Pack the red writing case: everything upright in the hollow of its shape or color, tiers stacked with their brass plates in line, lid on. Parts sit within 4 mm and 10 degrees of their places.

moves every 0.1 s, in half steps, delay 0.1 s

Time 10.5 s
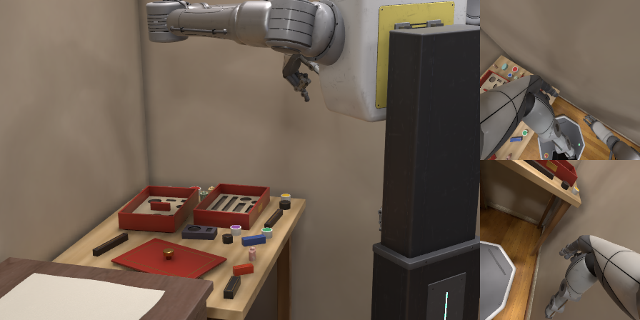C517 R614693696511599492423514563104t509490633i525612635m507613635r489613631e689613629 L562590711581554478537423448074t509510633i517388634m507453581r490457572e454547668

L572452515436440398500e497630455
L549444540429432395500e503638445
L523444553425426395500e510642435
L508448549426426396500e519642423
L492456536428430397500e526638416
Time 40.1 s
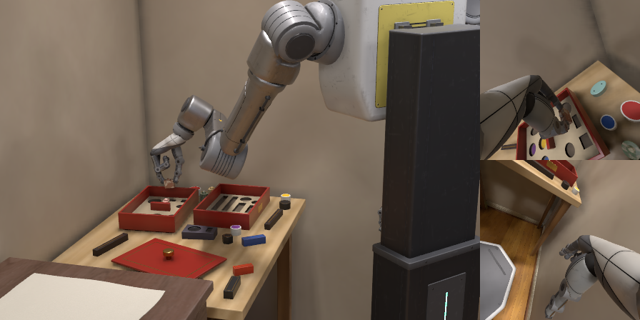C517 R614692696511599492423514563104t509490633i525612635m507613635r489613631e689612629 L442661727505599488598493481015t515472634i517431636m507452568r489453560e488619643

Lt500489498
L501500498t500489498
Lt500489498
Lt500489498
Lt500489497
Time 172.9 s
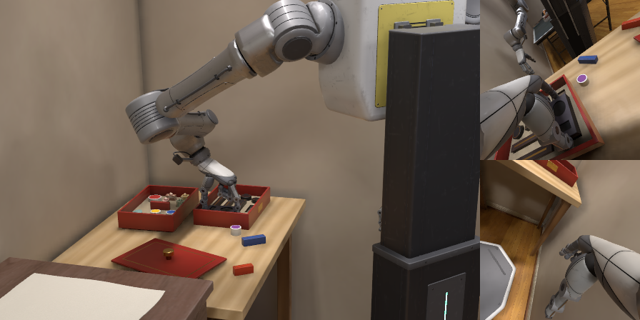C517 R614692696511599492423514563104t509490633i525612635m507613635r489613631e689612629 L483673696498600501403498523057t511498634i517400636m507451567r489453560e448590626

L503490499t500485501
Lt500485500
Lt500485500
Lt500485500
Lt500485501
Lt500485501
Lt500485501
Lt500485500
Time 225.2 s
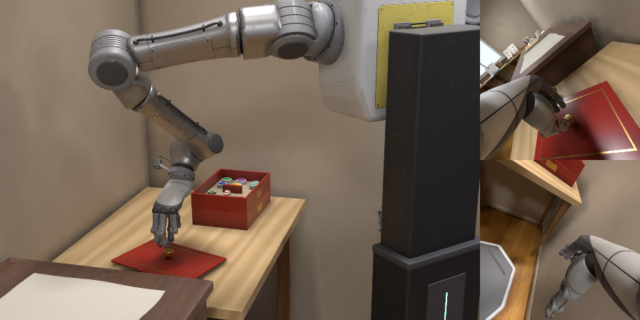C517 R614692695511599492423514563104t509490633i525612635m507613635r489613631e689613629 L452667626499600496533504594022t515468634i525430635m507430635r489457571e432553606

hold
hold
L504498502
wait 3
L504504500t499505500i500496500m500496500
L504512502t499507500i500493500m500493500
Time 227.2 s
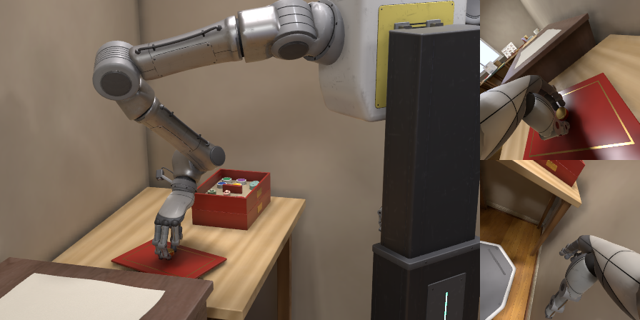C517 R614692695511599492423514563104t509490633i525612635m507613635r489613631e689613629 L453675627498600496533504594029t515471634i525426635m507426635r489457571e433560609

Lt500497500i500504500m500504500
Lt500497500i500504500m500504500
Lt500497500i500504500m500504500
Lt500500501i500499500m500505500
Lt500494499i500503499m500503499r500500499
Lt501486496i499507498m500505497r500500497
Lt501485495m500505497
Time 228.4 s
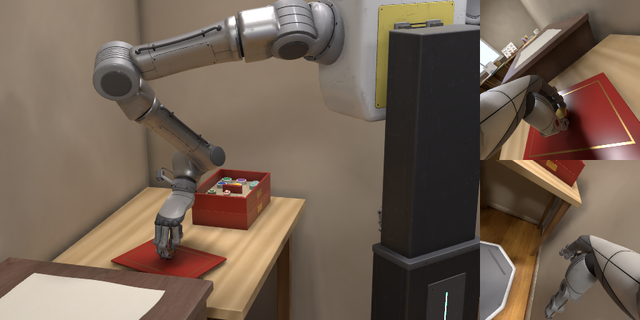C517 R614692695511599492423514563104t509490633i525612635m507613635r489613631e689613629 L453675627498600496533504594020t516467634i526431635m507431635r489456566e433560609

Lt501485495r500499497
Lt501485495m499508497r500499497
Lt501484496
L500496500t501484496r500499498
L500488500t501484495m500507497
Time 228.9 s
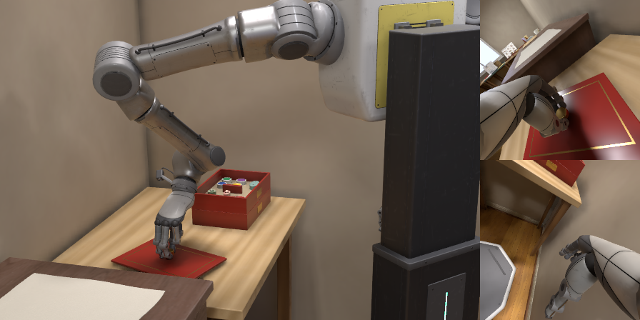C517 R614692695511599492423514563104t509490633i525612635m507613635r489613631e689613629 L453675627498600496533504594020t516467634i526431635m506432635r489455562e433560609

L502476501t501484495r500498499
L507446505500496500500t501482494i498509497m500508496
L510416513500490500500t501482494i498510497m500509496
L520398536500476500500t502480493i498511497m500510496
L531394565500462500500t502480493m500509496e495442528
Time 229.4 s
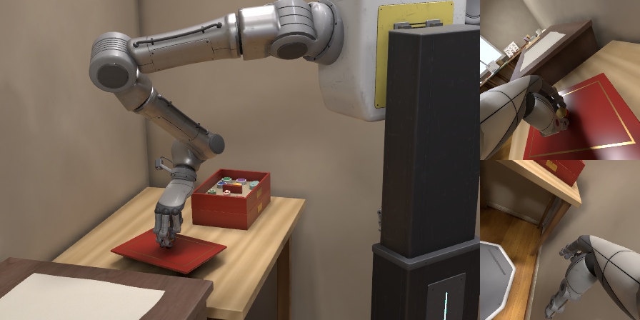C517 R614692695511599492423514563104t509490633i525612635m507613635r489613631e689613629 L454663629498600497528504596019t516467634i525431635m506432635r489453560e431550607

L543404594498444499500t501480493e499454556
L553422613498432499500t501480493e503468575
L558450621498426499500t501480493
L560476622501426498500t501480493
L560492622501426498500t501480493
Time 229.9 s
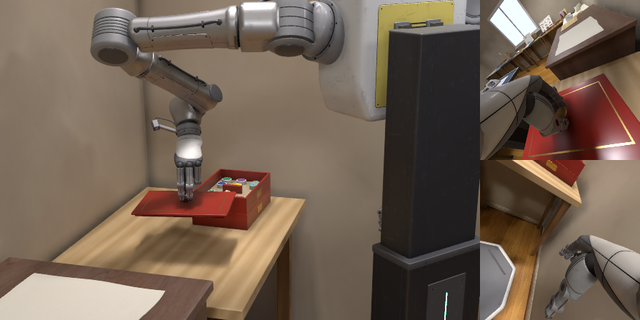C517 R614692696511599492423514563104t509490633i525612635m507613635r489613631e689612629 L465644655500600496474504597019t516467634i526431635m507432635r489453560e432544623

L560496622501424498500t501480493
L560498622501424498500t501480493e518522562
L560498622503424499500t501480493e518520555
L560498622502424501500t501480493e519522549
L558496621502424501500t501480493e518520544
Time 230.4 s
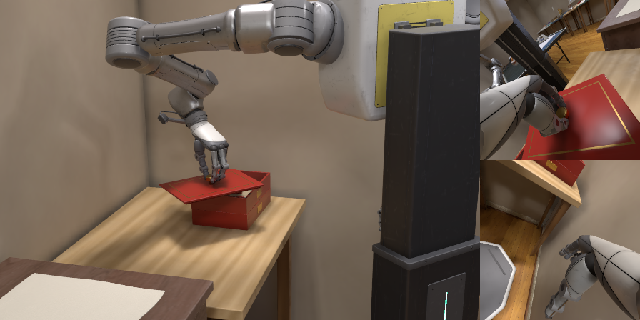C517 R614692696511599492423514563104t509490633i525612635m507613635r489613631e689612629 L480644686503600497420504560019t516467634i526431635m507432635r489453560e437550639

L556496614503428499500t501480493e518520540
L551498606503434499500t501480493e517512537
L540504581503448499500t501480493
L525512554504464500500t501480493
L515516526504482500500t501480493
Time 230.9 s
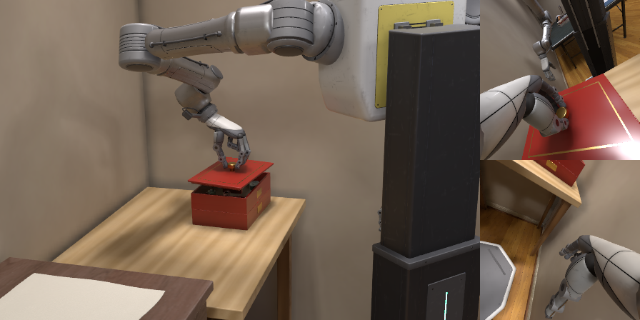C517 R614693696511599492423514563104t509490633i525612635m507613635r489613631e689613629 L493646713504600499400504508019t516467634i526431635m507432635r489453560e441553647

L507516509t501480493
Lt501480493
L500502500t501480493
Lt501480493
Lt501480493
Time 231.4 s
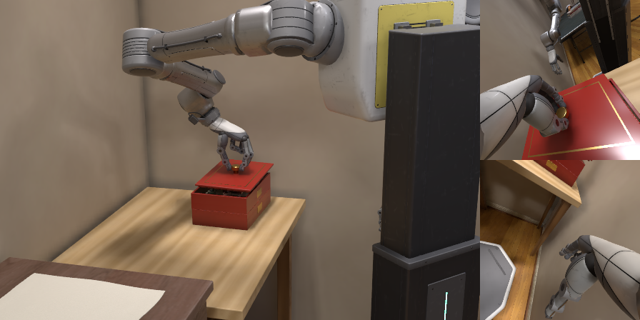C517 R614692696511599492423514563104t509490633i525612635m507613635r489613631e689613629 L494648714504600500400504505019t516467634i526431635m507432635r489453560e442556648

Lt501480493
Lt501480493
Lt501480493
Lt501480493
Lt501480493
Lt501480493
Lt501480493
Lt501480493
Lt501480493
L502498496t501480493
Lt501480493
Lt501480493
Lt501480493
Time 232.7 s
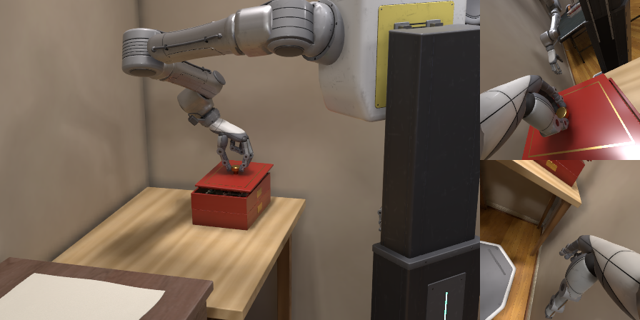C517 R614692696511599492423514563104t509490633i525612635m507613635r489613631e689613629 L494648714504600500400504505019t516467634i526431635m507432635r489453560e442556648

Lt501480493
L501496498t501480493
L499496497498498499500t500480493
L498498495t500480493
L494500493498500499500t500480493
L491502490496500498500t500480493
L489502491496500498500t500480493
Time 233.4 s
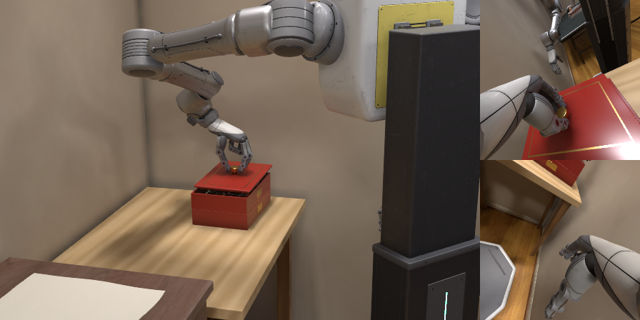C517 R614692696511599492423514563104t509490633i525612635m507613635r489613631e689613629 L492649713505600498400505504019t516467634i526431635m507432635r489453560e441556647

L490502492496500498500t500480493
L496500494t500480493
L500500496t500480493
L501500498t500480493
L500504500t500480493
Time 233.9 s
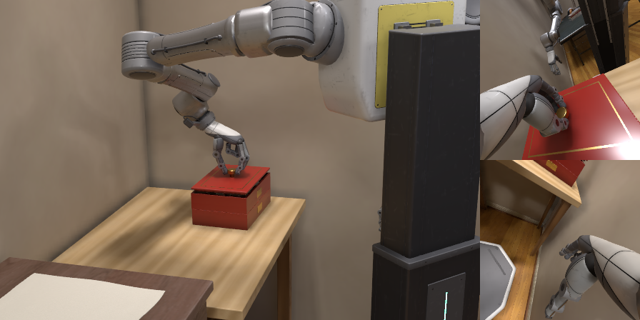C517 R614692696511599492423514563104t509490633i525612635m507613635r489613631e689613629 L491650712506600496400506504019t516467634i526431635m507432635r489453560e441557647

L503512499t500480493
L501514498t500480493
L501508498t500480493
L501502498t500480494m500509497
Lt500480494
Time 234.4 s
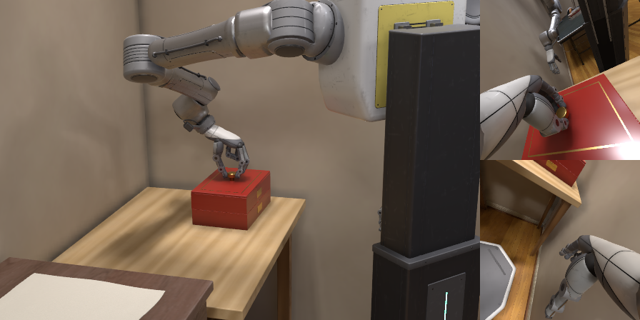C517 R614692695511599492423514563104t509490633i525612635m507613635r489613631e689613629 L491653712506600497400506504019t516467634i526431635m507432635r489453560e442559647

Lt500480494
Lt500480493
Lt500480493
Lt500480493
Lt500480493
L501502498t500490497i499505498m500505498
L501504498t500500501i500501500m500501500
Lt500501500i500499500m500499500
hold
Lt500500499i500499500m500499500
Li500499500m500499500
Lt499504500i500495500m500495500
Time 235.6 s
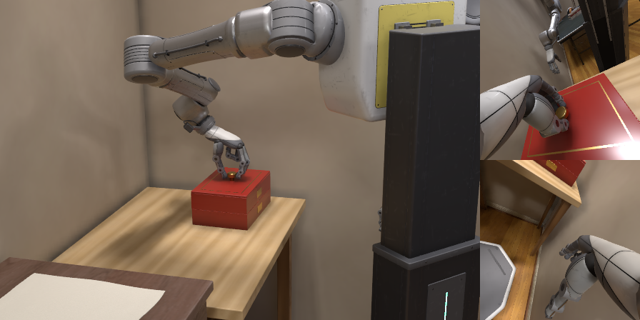C517 R614693696511599492423514563104t509490633i525612635m507613635r489613631e689613629 L491653712506600496400506504024t515469634i526428636m507430635r489453560e442560647

L502496496t499509500i499491500m500490500r500502505
L502490496t498512500i500490500m500488500e500488506
L501484498t498511500i500490500m500489500r500501506e498486504
L503470499t498510500i500490500m500490500r500501506e496478500
L504448495t499509500i500492500m500492500r500501505
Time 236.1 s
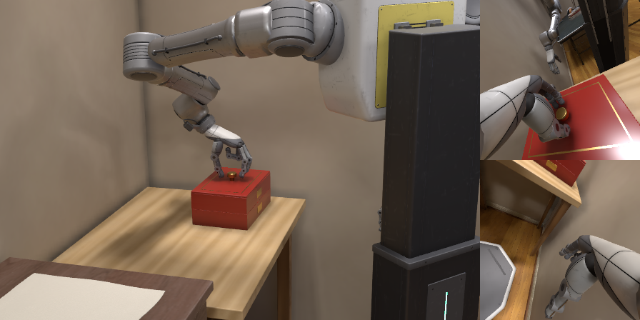C517 R614692696511599492423514563104t509490633i525612635m507613635r489613631e689612629 L491651711506600496400506504050t513482634i526416636m507416635r489455566e441557647

L514424486r500501504
L529412471501500503500r500501502
L546410456502500505500
L561414441502500505500e483430469
L565430438503500503500e487436475
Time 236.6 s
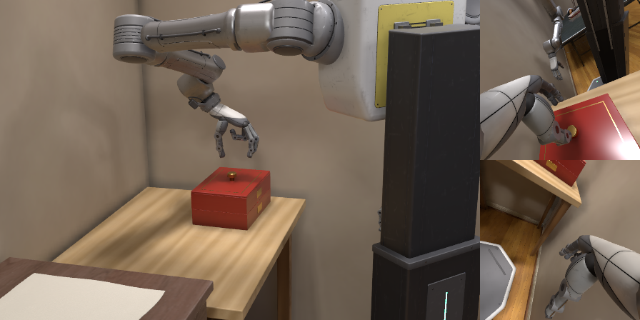C517 R614692695511599492423514563104t509490633i525612635m507613635r489613631e689613629 L497632705503600498400503504063t512489634i526410636m507409635r489457571e437541640

L560454445503500503500
L545476458
L526492474
L511496489500502500500
hold
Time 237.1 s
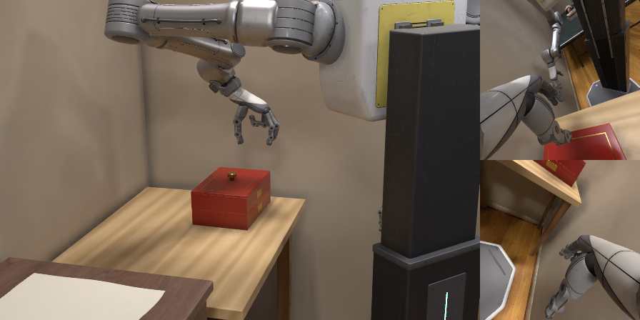C517 R614692696511599492423514563104t509490633i525612635m507613635r489613631e689612629 L509623694500600500400500504063t512489634i526410636m507409635r489457571e435535637

L503498499500500500500
hold
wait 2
L501500498
hold
hold
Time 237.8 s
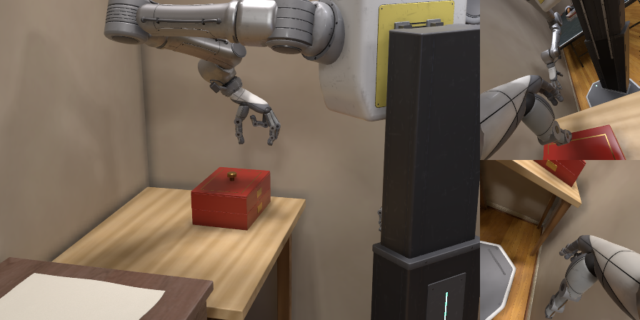C517 R614692696511599492423514563104t509490633i525612635m507613635r489613631e689612629 L509623694500600500400500504063t512489634i526410636m507409635r489457571e435535637

hold
hold
hold
hold
hold
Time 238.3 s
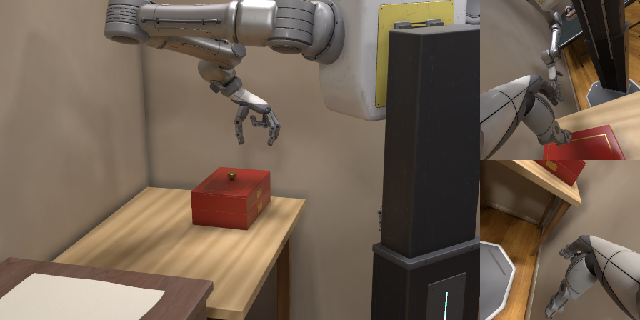C517 R614692696511599492423514563104t509490633i525612635m507613635r489613631e689612629 L509623694500600500400500504063t512489634i526410636m507409635r489457571e435535637

hold
hold
hold
hold
hold
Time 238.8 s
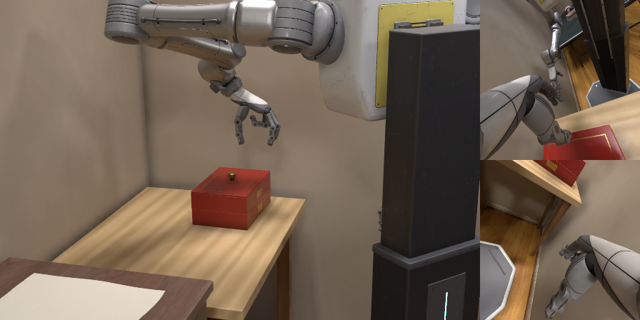C517 R614692696511599492423514563104t509490633i525612635m507613635r489613631e689612629 L509623694500600500400500504063t512489634i526410636m507409635r489457571e435535637

done
